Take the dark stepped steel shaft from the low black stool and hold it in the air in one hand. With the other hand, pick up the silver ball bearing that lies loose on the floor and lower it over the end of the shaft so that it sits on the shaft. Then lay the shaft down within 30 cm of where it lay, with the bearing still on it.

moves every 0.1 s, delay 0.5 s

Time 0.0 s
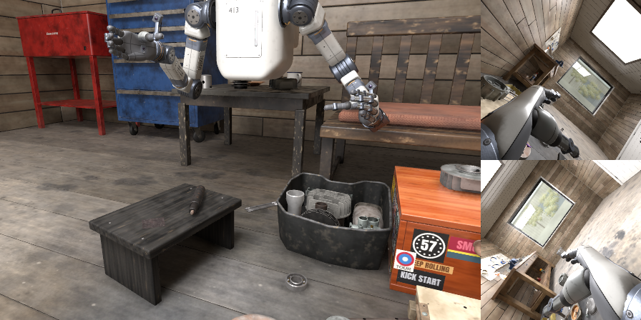C517 R434481458541491409409494460096t515488623i521606624m504606625r487607622l472604602e449521570 L564522453404491473472538588096t515512623i521394624m504394625r487393622l472396602e592502540

hold
R500503500 L500503500
R500510500e500509500 L500510500e500509500
R500518500e500518500 L500518500e500518500
R500523500e500522500 L500523500e500522499
R500524500e501521501 L500524500e499523498
R500524500e501521501 L500523500e499522499
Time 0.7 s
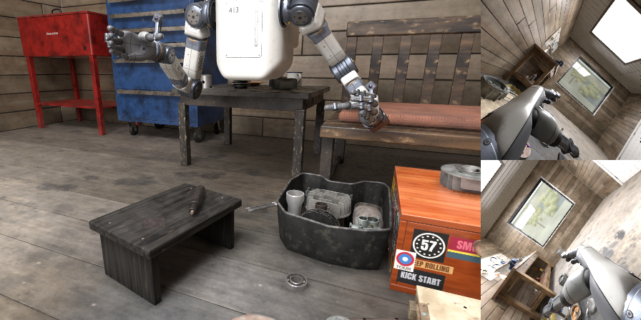C517 R434481458541491409409494460096t515488623i521606624m504606625r487607622l472604602e449521570 L564522453404491473472538588096t515512623i521394624m504394625r487393622l472396602e592502540

R500518500e499521499 L500518500e500519501
R500510500e498518497 L500511500e502514503
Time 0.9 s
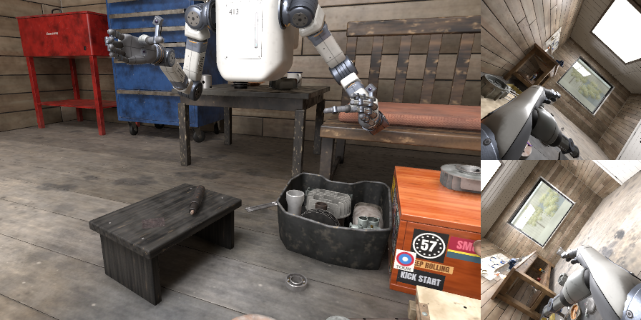C517 R434484458541491409409494460096t515488623i521606624m504606625r487607622l472604602e449522570 L564525453404491473472538588096t515512623i521394624m504394625r487393622l472396602e592503539

hold
R500500500
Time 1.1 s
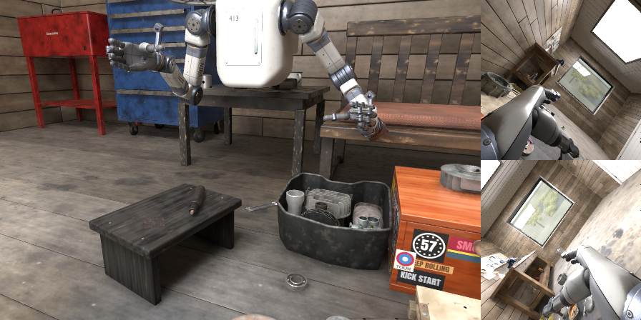C517 R434488458541491409409494460096t515488623i521606624m504606625r487607622l472604602e449527570 L564529453404491473472538588096t515512623i521394624m504394625r487393622l472396602e592508539

hold
hold
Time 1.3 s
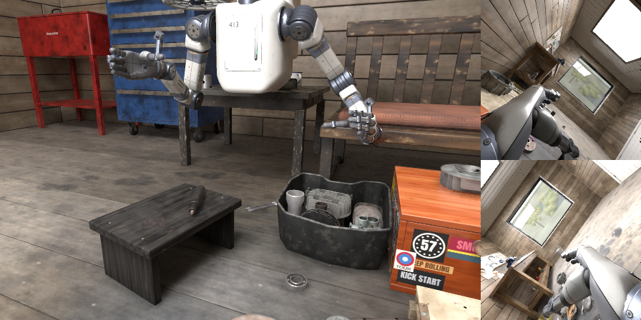C517 R434494458541491409409494460096t515488623i521606624m504606625r487607622l472604602e450531571 L564536453404491473472538588096t515512623i521394624m504394625r487393622l472396602e591514539

hold
Lt504487502i501491496m500514501r500509501l500510505
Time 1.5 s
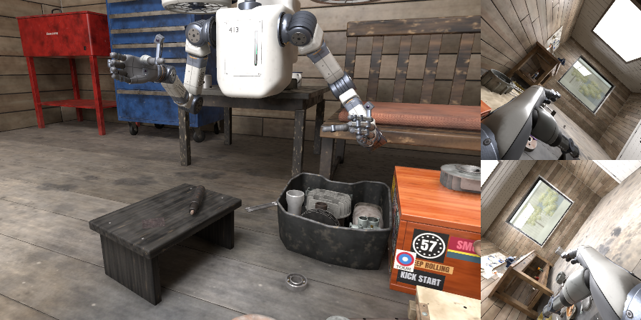C517 R434496458541491409409494460096t515488623i521606624m504606625r487607622l472604602e449535570 L564537453404491473472538588096t515512623i521394624m504394625r487393622l472396602e592517539

Lt503479503i502491496m500518501r499518503l497513506
Lt502464502i502492496m499515501r497518502l496516506
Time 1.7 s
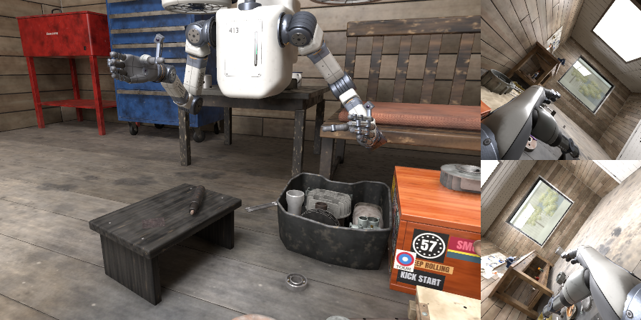C517 R434496458541491409409494460096t515488623i521606624m504606625r487607622l472604602e449536570 L564537453404491473472538588096t515512623i521394624m504394625r487393622l472396602e592517540

Lt501460497i501493496m499517498r497518501l497516505
Lt503459491i500493497m500517498r499518499l498516503
Lt505462485i500493496m501517496r501517498l500516502
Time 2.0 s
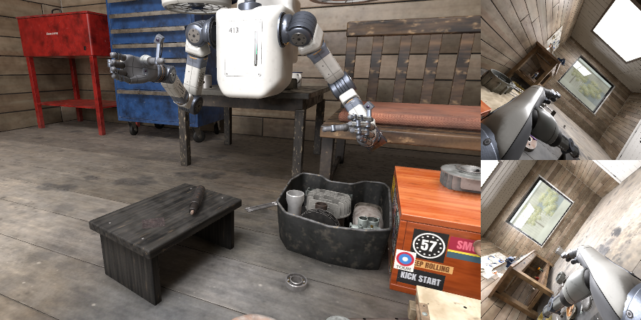C517 R434496458541491409409494460096t515488623i521606624m504606625r487607622l472604602e449536570 L564537453404491473472538588096t515512623i521394624m504394625r487393622l472396602e592517540

Lt505470485i501493496m501516495r502517497l503515500
Li501490494m501515494r502516495l505514499
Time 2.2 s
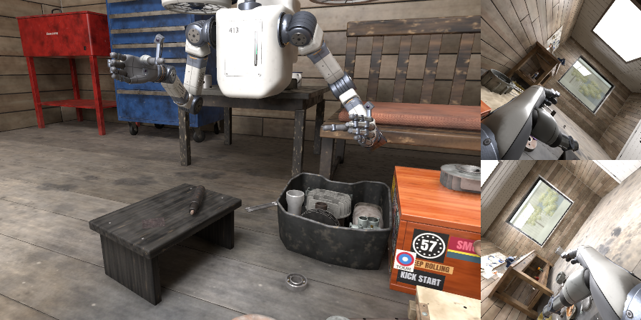C517 R434496458541491409409494460096t515488623i521606624m504606625r487607622l472604602e449536570 L564537453404491473472538588087t518500625i522390622m504406626r487403623l471404607e592517540

Lm501515493r502516494l506514498
Lm501514492r502515493l505514497
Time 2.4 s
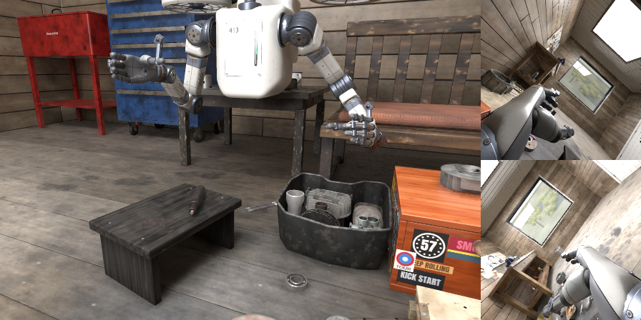C517 R434496458541491409409494460096t515488623i521606624m504606625r487607622l472604602e449536570 L564537453404491473472538588059t518475626i523388622m503415626r485414624l468414610e592517540

Lm500513491r502514492l505513496
Lm500512490r502513491l505513495
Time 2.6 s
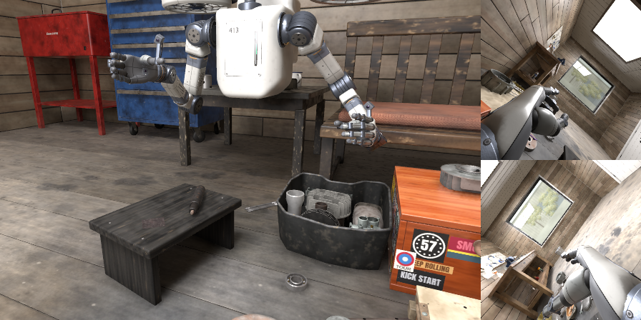C517 R434496458541491409409494460096t515488623i521606624m504606625r487607622l472604602e449536570 L564537453404491473472538588030t521450618i523383619m504427624r485427623l467425612e592517540

Lm501511490r502512490l505512494
Rr500499500 Lm500510489r502511489l505512493
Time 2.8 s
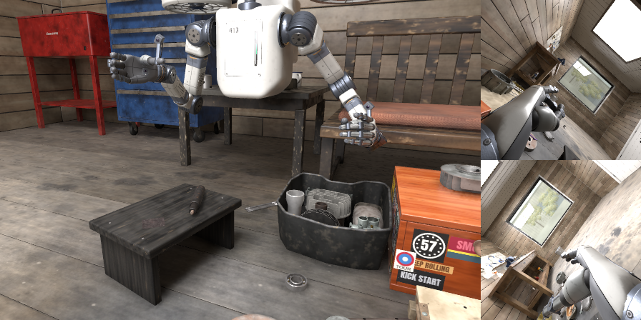C517 R434496458541491409409494460096t515488623i521606624m504606625r487607622l472604602e449536570 L564537453404491473472538588012t524434610i523378616m504438620r486438620l470435611e592517540

Ri501500500m501500500r500480501l501492504 Lm500509488r501510489l505511492
Ri502500500m502500500r501448487l503463506 Lm500508488r501509488l504508493
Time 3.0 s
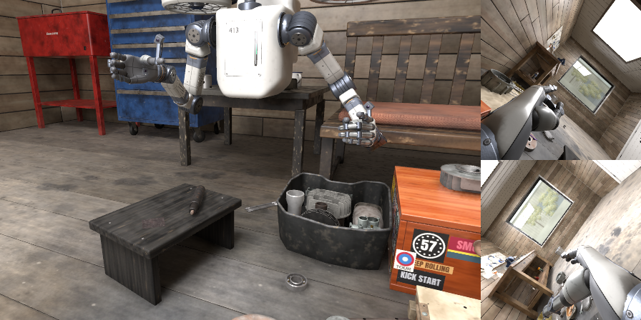C517 R434496458541491409409494460096t515488623i521606624m504606625r487607622l472604602e449536570 L564537453404491473472538588007t524432608i524374613m505447615r488448616l474444610e592517540

Ri502500500r502439457l507439486 Lm500507488r501508488l503504495
Rr502461448l506449460 Lm500505489r501507488l504502496
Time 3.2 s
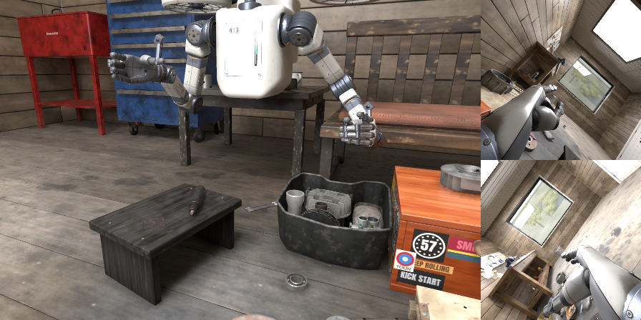C517 R434496458541491409409494460096t515488623i521606624m504606625r487607622l472604602e449536570 L564537453404491473472538588003t524432608i524373613m505453610r489455612l476451608e592517540

Rr502488463l504476457 Lm500502492r501504490l504501496
Rr501499489l500497473 Lm500500494r500501493l504501496
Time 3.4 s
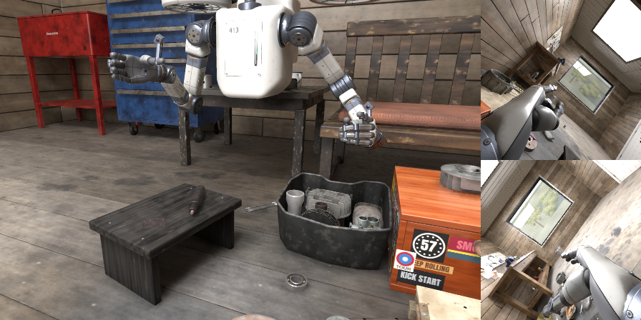C517 R434496458541491409409494460096t515488623i521606624m504606625r487606622l472604602e449536570 L564537453404491473472538588000t524432608i524373613m505462602r490464603l480461603e592517540

Rr500500498 Lt500499499m500498495r500500494l504501496
Rt500505501i500493501m500494500r500500497l500501495 Lm500498495r500499494l504501496
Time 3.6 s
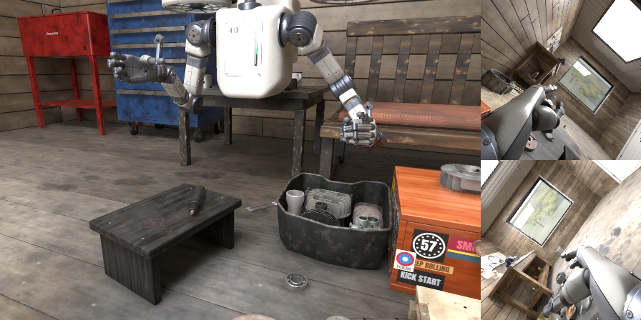C517 R434496458541491409409494460096t515488623i522605624m505606625r488592623l473598605e449536570 L564537453404491473472538588000t524432608i524373613m505467595r491469598l481466599e592517540

R502503499499498503500t500512501i500485501m500488500 L496501497502500498500m500498496r500499495l504500496
R504508498498495507500t500514501i500486501m500488500 L492502494504499496500m500498496r499499495l504500496
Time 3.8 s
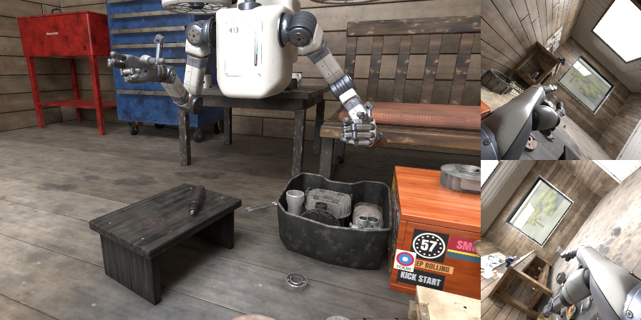C517 R434496458541491409409494460096t515488623i523605624m506606625r489541582l478542588e449536570 L564537453404491473472538588000t524432608i524373613m505472586r492475588l481469595e592517540

R508514496498492513500t500513500i501489500m500488500 L485504490508499494500m500497496r499499495l503500496
R511519494497489519500t500512500i501489500m500488500 L479506486511498491500m500497496r499498495l504501495
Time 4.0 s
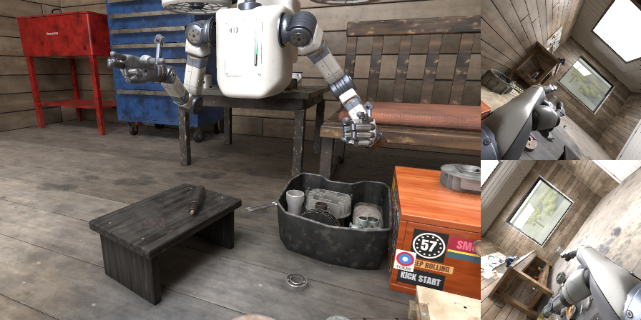C517 R434496458541491409409494460096t515488623i523606624m506606625r490540569l479539564e449536570 L564537453404491473472538588000t524432608i524373613m505472581r492476582l482470593e592517540

R514523493495485523500t500513500i500490500m500488500 L474508483514498488500m500497496r500498495l504501495
R516526492494483526500t500511500i500495500m500488500 L471511481516498486500m500497496r500498496l503501495
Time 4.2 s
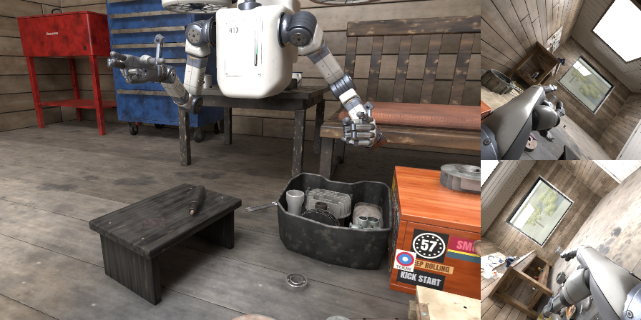C517 R434496458541491409409494460096t515489623i523603625m506605625r490540569l478539561e449536570 L564537453404491473472538588000t524431607i524373613m505471578r492476579l482471591e592517540

R517528492494482528500t500510499i499496499m500496499r500500499 L471514480517497486500m500497496r499498496l503500495
R517528492494482528500t500501500i500496500m501496500 L472517481517497486500m500497496r499497496l502500496
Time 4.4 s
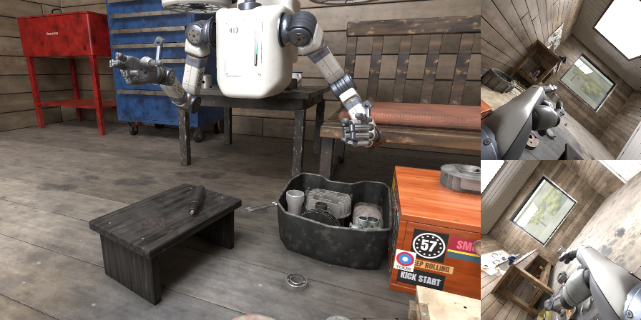C517 R435497458544492411411489457080t515499624i523592626m506595625r490540567l478540559e446535572 L562538452404494472472536589000t524431607i524373613m505469575r492475576l483471589e592516540

R517527492494482528500t500508499i500494499m500494499 L474520482516497485500m500497496r499497496l502500496
R517527492494483528500t501521495i499488498m500487497r500500497l500500498 L475522482516497485500m500497497r500497496l502500495
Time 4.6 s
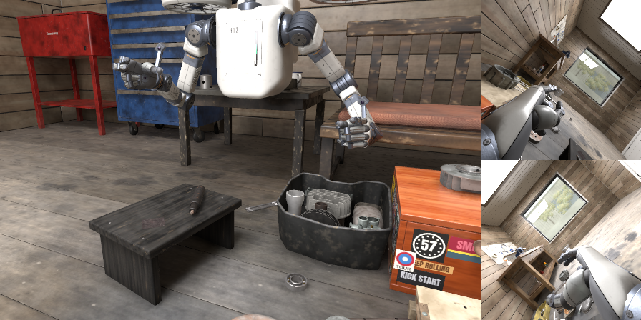C517 R437502457552497415417476450065t515506624i524585626m506588625r490540566l479540559e439531574 L558539449404503471473530591000t524431607i524373613m505467572r492473572l483472586e594515541

R516528492495483528500t500499500i500501500m500501500r500500501l500499500 L477524483516497485500r500497497l501500496
R517528492495482528500r500500501 L480527484516497485500r499497497l501500496
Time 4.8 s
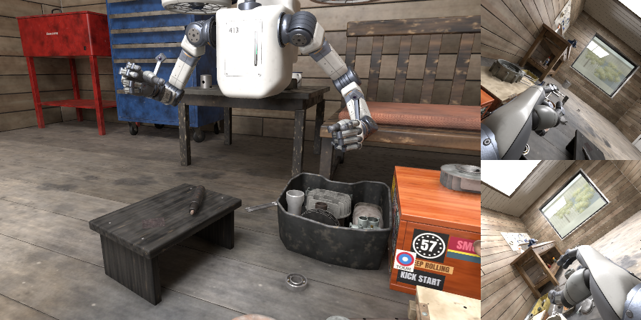C517 R441508455563504422430458442051t515514624i524580626m506580625r490540566l479540559e428526573 L551542445406516471475522594000t524431607i524373613m505465569r492472569l483472584e597512540

R517528493495482528500i501506501m500506502 L483529485516496485500r499497497l501500496
R518528493495482528500t500495501 L486530486516496485500r499496497l501499496
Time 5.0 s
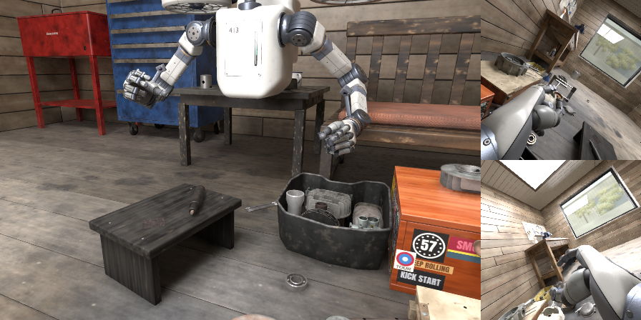C517 R445514453570516431450442436045t515518624i523578625m506578625r490540566l479540559e419521568 L545546441409529472475512596000t524431607i524373613m505463567r491470566l483473581e600509535

R517528493494482528500 L489532487516496485500l501499496e489503453
R517529493494482528500 L491535489517496484500l501499496e481513463
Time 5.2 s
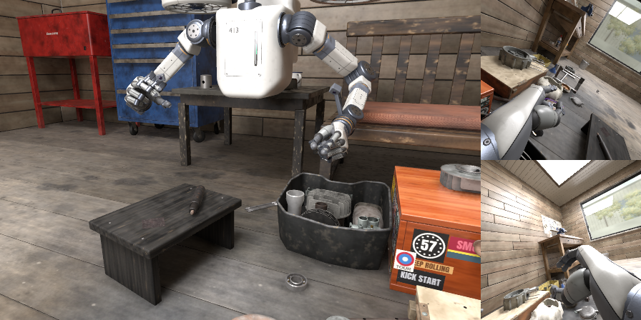C517 R448519452574525437466433434038t515522624i524574625m506574625r490540566l478540559e413517561 L541550438412539474474506596000t524431607i524373613m505461565r491468564l483473579e604507527

R516529494494483528500e503495470 L491535491517497485500l501499496e476520470
R516529494494483528500 L490535492516497486500l500499496e472523475
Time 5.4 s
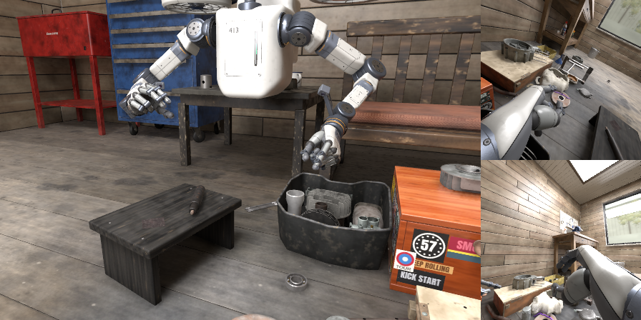C517 R451526451574539445490426434032t515526623i523573625m506573624r490540565l478539559e410514554 L535556434417551478473497596000t524431607i524373613m505460564r491466562l483473577e607505515

R516531494494483528500 L491536493517497486500l500499496
R515531495494482528500 L492537494517497486500l500498496
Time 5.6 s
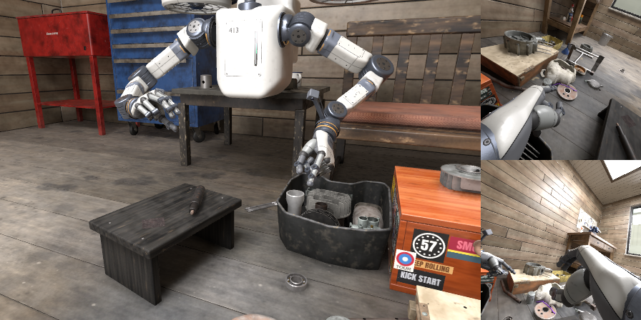C517 R456535449570556455521424438043t515518624i524576625m506576625r490540566l478539559e409512547 L530564431425564485469486594000t524431607i524373613m505460564r490463559l483473573e606504502

R514531496495482528500 L494537495516497486500l500498496
R514531495494483528500 L495537496516497486500l500498496
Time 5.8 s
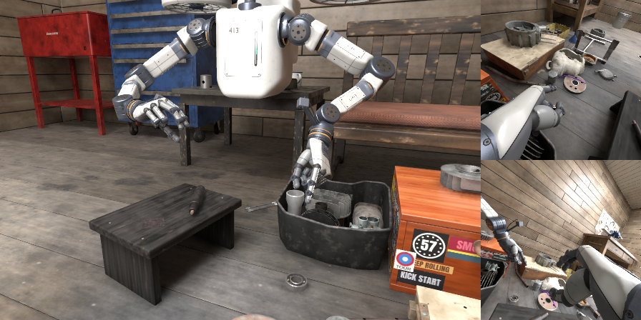C517 R459542447562568462545429446044t515517624i524576625m506576625r490540566l478539559e409511540 L529573429434574492464478591000t524431607i524373613m505460564r490462558l483472571e602507494

R512528496494485524500 L497533497514497488500l500498496
R510524497495487521500 L498528497512498490500l500498496
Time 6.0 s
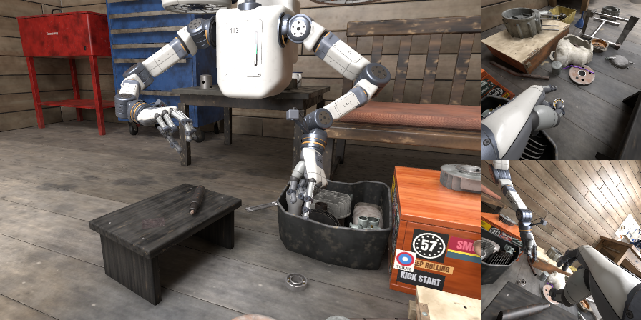C517 R462549446551579466566439456044t515517625i524576625m506576625r490540566l478539559e410510533 L527581428442582500460471587000t524431607i524373613m505460564r490462558l483472568e596512489

R507517498497491515500 L499520498508498492500l500498497
R505511499498494510500 L499513499505499494500l500498497
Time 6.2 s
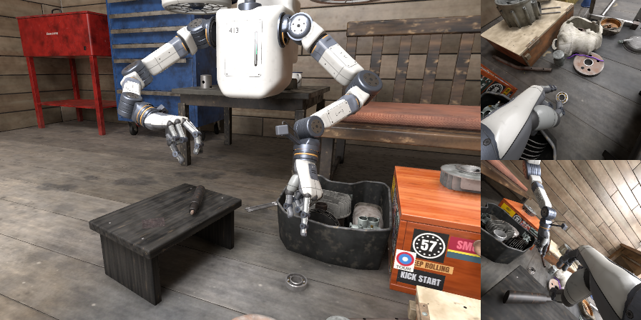C517 R465556445537587468583453469044t515517625i524576625m506576625r490540566l478539559e411508526 L525589427451587511455464582000t524431607i524373613m505460564r490462558l482471566e588517484

R502505500 L500507499l500497497
Ll500497497
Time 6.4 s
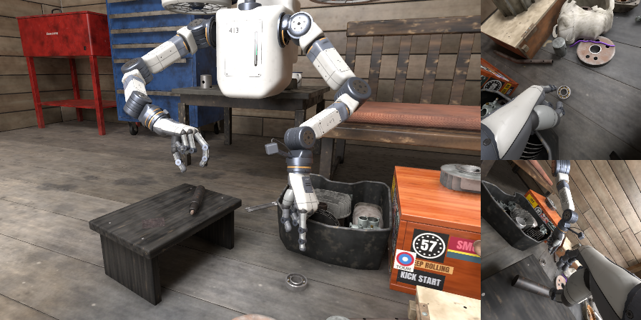C517 R468563444522592468594471482044t515517625i524576625m506576625r490540566l478539559e414506520 L524598426460589521449459576000t524431607i524373613m505460564r490462558l481469563e579521480

Ll500497497
Ll499497498
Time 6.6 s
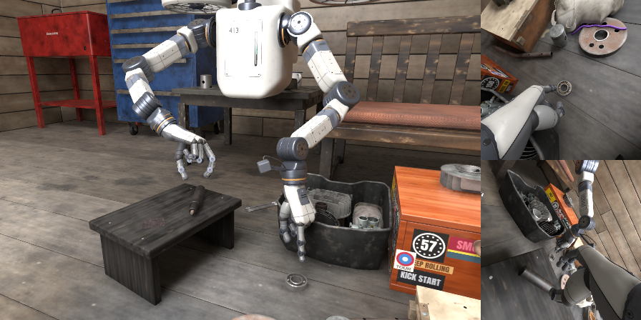C517 R470569443510594467599487493044t515517625i524576625m506576625r490540566l478539559e416505515 L524604426467590529445456571000t524431607i524373613m505460564r490462558l481468561e570524477

hold
L497501497501499499500
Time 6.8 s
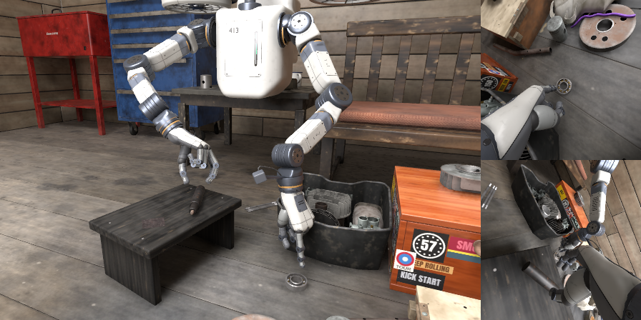C517 R470571443505594466600493496044t515517625i524576625m506576625r490540566l478539559e418504512 L523606426470590532443456569000t524431607i524373613m505460564r490462558l481467559e565524475

L494504494501499498500
L492509492501500497500
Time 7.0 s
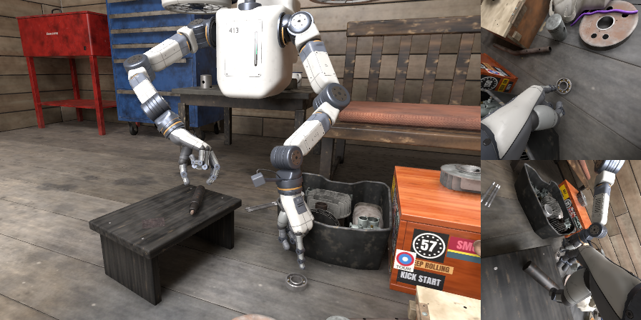C517 R471572443504594466600495498044t515517625i524576625m506576625r490540566l478539559e418504512 L523607426471590533442456569000t524431607i524373613m505460564r490462558l480464556e564524475

L492513492501500497500
L494513495501500498500
L498513498500500498500
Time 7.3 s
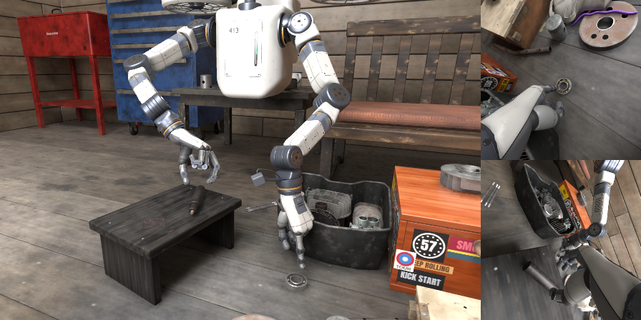C517 R471572443504594466600495498044t515517625i524576625m506576625r490540566l478539559e418504512 L523607426471590533442456569000t524431607i524373613m505460564r490462558l479462555e565524475

L499510500
L498506501
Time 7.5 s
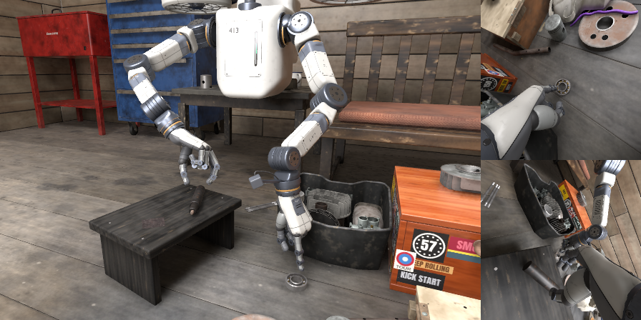C517 R471572443504594466600495498044t515517625i524576625m506576625r490540566l478539559e418504512 L522608424472590534441456568000t524431607i524373613m505460564r490462558l479462555e561524474

L494503504
L488501507
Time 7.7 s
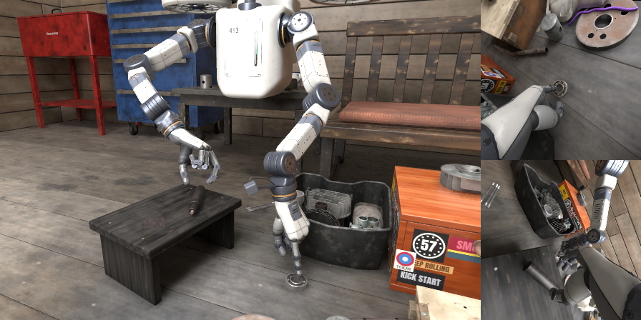C517 R471572443504594466600495498044t515517625i524576625m506576625r490540566l478539559e418504512 L520611423474590535440457568000t524431607i524373613m505460564r490462558l479462555e555524472

L482501511
L479501513i500499499
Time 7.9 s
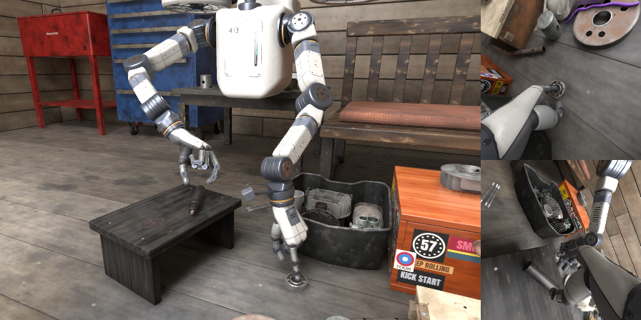C517 R471572443504594466600495498044t515517625i524576625m506576625r490540566l478539559e418504512 L520613422475590535440457567000t524431607i524373613m505460564r490462558l479462555e550524471

L478500514i500497497
L478500515i501494495
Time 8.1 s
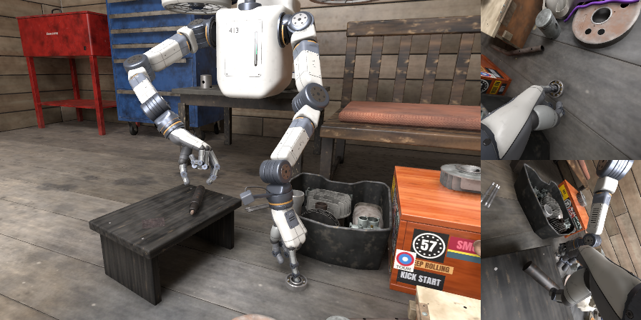C517 R471572443504594466600495498044t515517625i524576625m506576625r490540566l478539559e418504512 L519615422476591535440458568000t524431607i524373613m505460564r490462558l479462555e548524471

L480501514
L483500511i501494495
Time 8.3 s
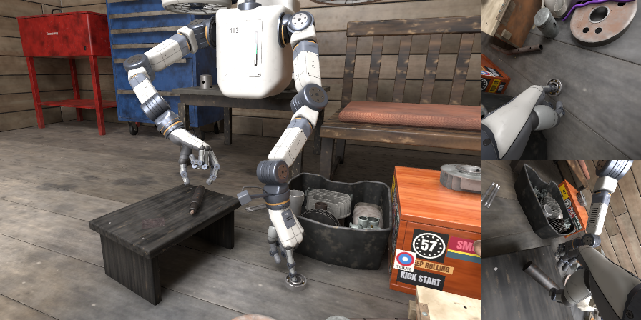C517 R471572443504594466600495498044t515517625i524576625m506576625r490540566l478539559e418504512 L517616424476591535439458568000t524431607i524373613m505460564r490462558l479462555e548525472

L489498507i501494495
L495496503i501496496
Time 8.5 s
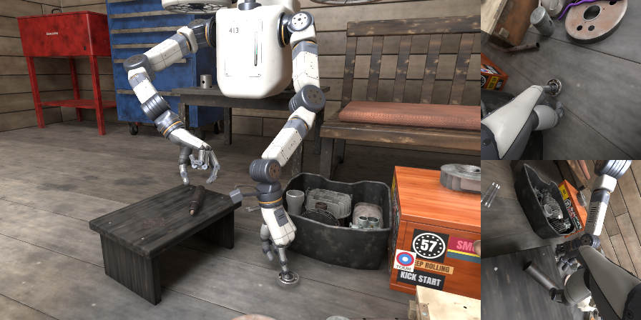C517 R471572443504594466600495498044t515517625i524576625m506576625r490540566l478539559e418504512 L512616427476591534439458568000t524431607i524373613m505460564r490462558l479462555e546526473

L499491500500501500500i500502501e509498497
L502486497499502500500i499507505
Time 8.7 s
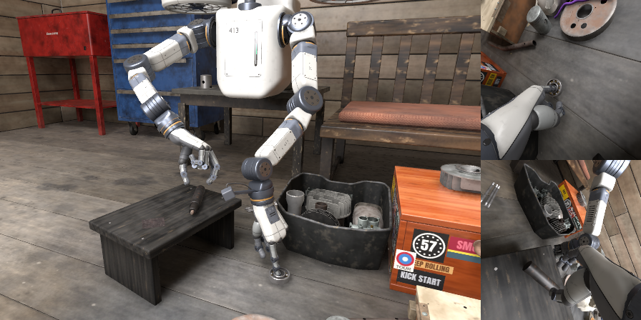C517 R471572443504594466600495498044t515517625i524576625m506576625r490540566l478539559e418504512 L507616430476591534439458568000t524431607i524372612m505460564r490462558l479462555e545527474

L505486493495503499500i499506505
L508489491491506499500i499504503
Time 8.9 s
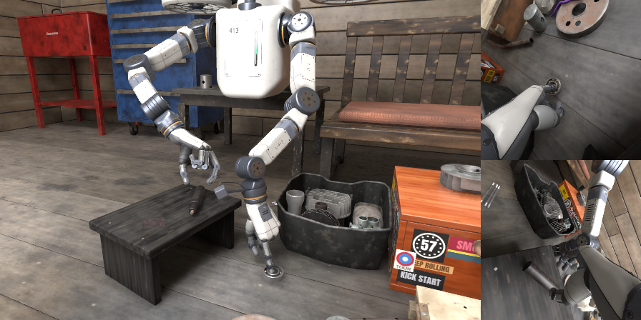C517 R471572443504594466600495498044t515517625i524576625m506576625r490540566l478539559e418504512 L505616432476591534439458568001t524431607i524369610m505460564r490462558l479462555e543527475

L510493489488509498500i500502502
L512497486486510498500
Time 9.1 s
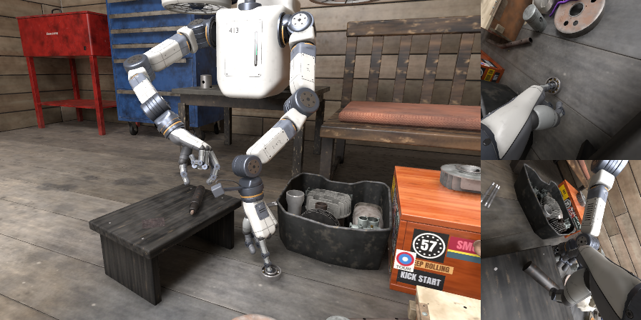C517 R471572443504594466600495498044t515517625i524576625m506576625r490540566l478539559e418504512 L502615433476591534439458568003t524431607i525366607m505460564r490462558l479462555e543527476

L513498485485510498500
L513499486485510498500
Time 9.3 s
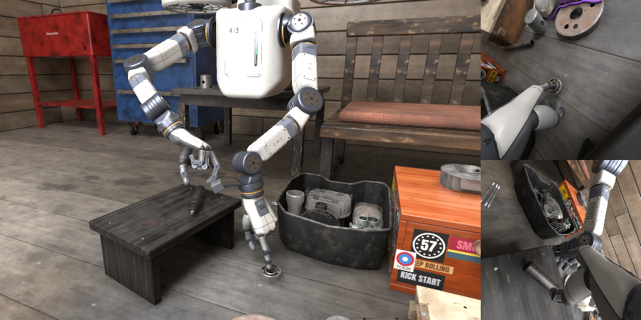C517 R471572443504594466600495498044t515517625i524576625m506576625r490540566l478539559e418504512 L503612433477591534440459569001t524431607i524369610m505460564r490462558l479462555e547527475

L512499486485510498500
L512499487487509497500
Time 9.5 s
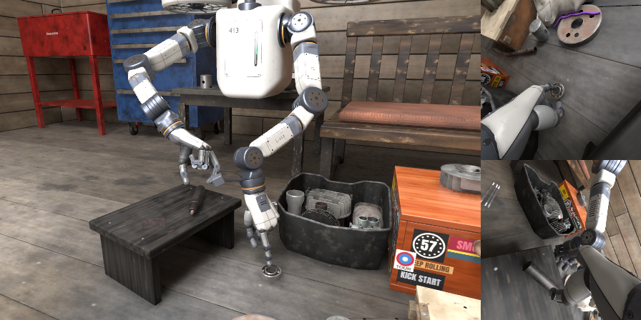C517 R471572443504594466600495498044t515517625i524576625m506576625r490540566l478539559e418504512 L505609431479593528443464574000t524431607i524372612m505460564r490462558l479462555e551527475

L508499490490507498500
L505500494494504499500
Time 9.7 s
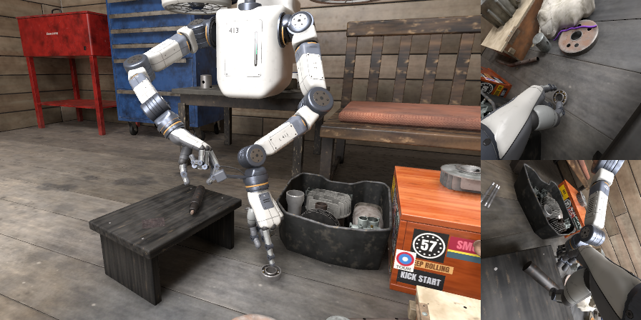C517 R471572443504594466600495498044t515517625i524576625m506576625r490540566l478539559e418504512 L506608428481596522447471579000t524431607i524373613m505460564r490462558l479462555e554527475

L502500498497502500500
L501500499
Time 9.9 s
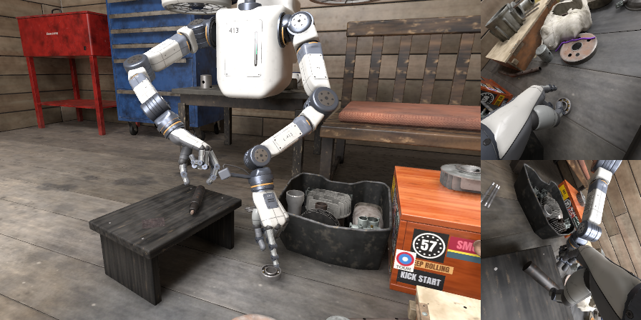C517 R471572443504594466600495498044t515517625i524576625m506576625r490540566l478539559e418504512 L510608424484598509454484587000t524431607i524373613m505460564r490462558l479462555e558527476

hold
hold
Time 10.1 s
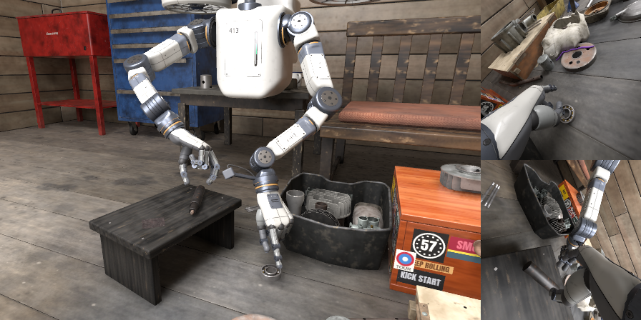C517 R471572443504594466600495498044t515517625i524576625m506576625r490540566l478539559e418504512 L512608421486599502459492591000t524431607i524373613m505460564r490462558l479462555e561527477

Lt500500499
L500500500t499507506i500503502m500501505
